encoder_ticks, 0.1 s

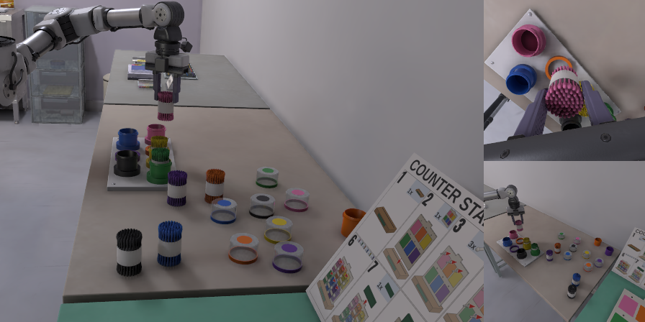R joints -62 105 74 109 70 99 79, 681 32 179, 0 -1 -100, 77 -64 1, 44. Torso joints 545. Base. Camera 327 -1337 544, 37 86 -36, 93 -37 8
1346,3245,2888,3288,2844,3178,2945,44,545,0,0,2048

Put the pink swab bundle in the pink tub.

1277,3225,2885,3281,2862,3192,3023,43,545,0,0,2048
